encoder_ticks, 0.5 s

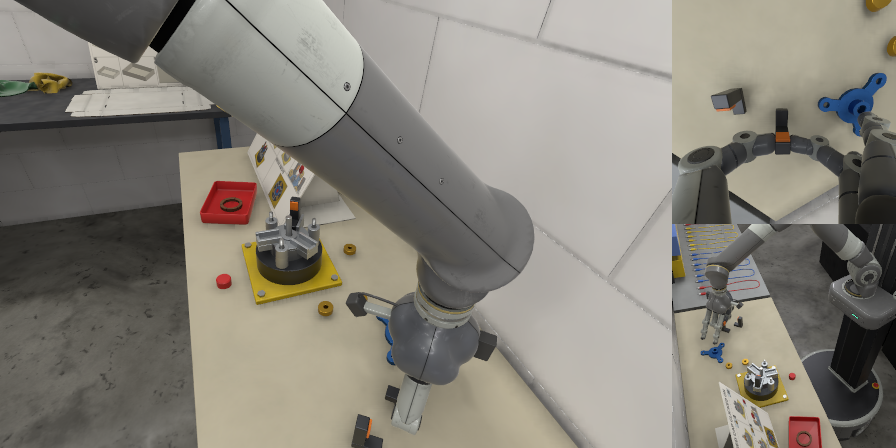R joints 30 41 4 91 -15 55 -69, 610 -269 56, 4 2 -100, 88 47 5, 12, tips 0 -20 157, 30 103 173, 0 15 159, -30 103 173. Torso joints 756. Camera 337 -386 523, 54 59 -60, 77 -64 7
2386,2509,2089,3078,1880,2676,1258,12,0,-20,157,30,103,173,0,15,159,-30,103,173,756

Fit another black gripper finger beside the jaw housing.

2325,2433,2085,3101,1872,2740,1335,0,0,-10,152,30,100,175,0,-1,151,-30,99,175,756
